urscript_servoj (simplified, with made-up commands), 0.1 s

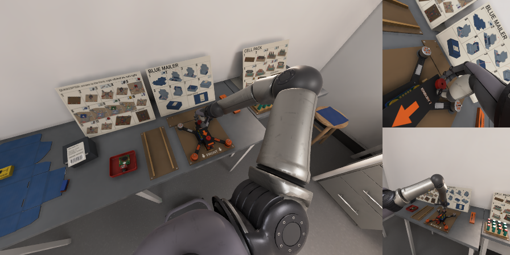R joints 126 43 10 102 28 6 -84, 521 -245 72, 0 0 -100, 95 30 0, 17, tips 9 23 104, 20 53 105, 6 51 104, -8 36 47. Torso joints 813. Base. Head -22 55. Camera 116 -31 665, 53 -21 -82, -38 -93 0
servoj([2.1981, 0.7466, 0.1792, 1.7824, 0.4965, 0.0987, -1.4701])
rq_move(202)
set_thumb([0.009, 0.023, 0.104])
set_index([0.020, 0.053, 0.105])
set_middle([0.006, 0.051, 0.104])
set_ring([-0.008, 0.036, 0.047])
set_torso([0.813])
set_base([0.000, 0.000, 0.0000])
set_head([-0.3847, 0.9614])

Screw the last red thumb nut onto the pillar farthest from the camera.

servoj([2.1411, 0.6832, 0.3314, 1.8887, 0.8192, 0.6967, -1.1284])
rq_move(249)
set_thumb([0.016, 0.037, 0.100])
set_index([0.019, 0.048, 0.103])
set_middle([0.005, 0.048, 0.103])
set_ring([-0.008, 0.037, 0.047])
set_base([0.000, 0.000, 0.0003])
